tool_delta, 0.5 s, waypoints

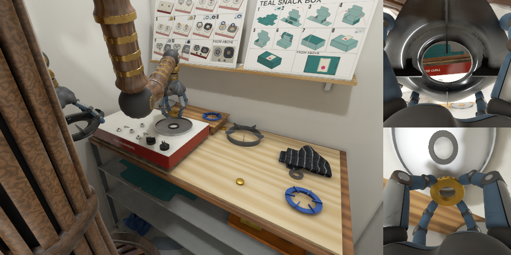R -99 419 973, 0 100 -1, -65 1 76, 74, tips 0 -46 178, 47 0 178, 0 48 179, -47 0 178. L -514 380 737, 12 98 13, -99 12 -5, 195, tips 0 126 167, 127 0 167, 0 -127 168, -127 0 168. Base. Camera 1362, -1 47 88, 100 1 0

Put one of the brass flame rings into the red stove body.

R518589512499499479485t500510497i486501496m500484495r515501495 L500501499500500500500t496458511i434500513m501566513r563499513 B500500500
